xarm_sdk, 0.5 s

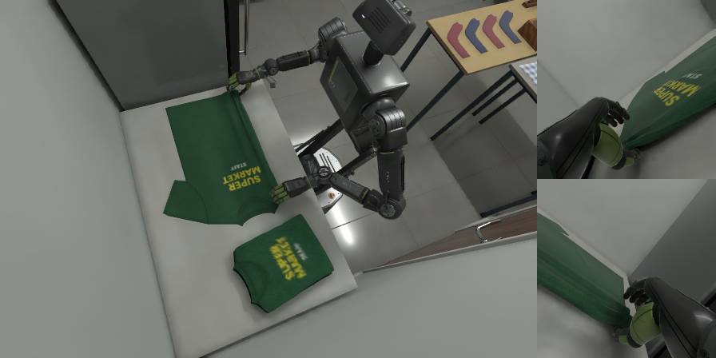R 406 -371 33, 57 1 -82, 82 0 57, 54, tips 15 13 124, 21 82 126, 4 83 125, -12 83 122, -28 85 110. L 403 221 34, 57 0 -82, -82 0 -57, 56, tips 15 -12 124, 21 -82 126, 4 -83 125, -12 -83 122, -28 -85 110. Base. Camera 698 572 1261, -21 -33 -92, -93 36 8
right.set_servo_cartesian([405.8, -370.6, 33.2, 145.3, -0.5, 90.1])
right.set_gripper_position(479)
right.move_thumb(15.2, 13.2, 124.2)
right.move_index(21.2, 82.0, 125.7)
right.move_middle(3.9, 82.6, 125.0)
right.move_ring(-12.3, 82.9, 121.6)
right.move_little(-27.7, 85.0, 109.5)
left.set_servo_cartesian([403.4, 221.0, 34.3, -145.2, 0.0, -89.9])
left.set_gripper_position(494)
left.move_thumb(14.9, -11.6, 124.1)
left.move_index(21.1, -82.1, 125.5)
left.move_middle(4.4, -82.7, 125.3)
left.move_ring(-12.2, -83.1, 121.9)
left.move_little(-27.9, -84.8, 109.5)
base.move(0.0, 0.0, 0.0)

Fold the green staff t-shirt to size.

right.set_servo_cartesian([402.6, -370.5, 33.7, 145.4, -0.5, 90.2])
right.set_gripper_position(543)
right.move_thumb(14.1, 5.5, 124.3)
right.move_middle(4.0, 83.1, 125.2)
right.move_ring(-12.3, 83.0, 121.5)
right.move_little(-27.6, 85.1, 109.5)
left.set_servo_cartesian([400.4, 221.2, 36.5, -145.2, 0.1, -89.9])
left.set_gripper_position(503)
left.move_thumb(15.0, -10.7, 124.1)
left.move_index(21.1, -82.1, 125.6)
left.move_ring(-12.8, -82.3, 122.4)
left.move_little(-27.8, -85.0, 109.5)
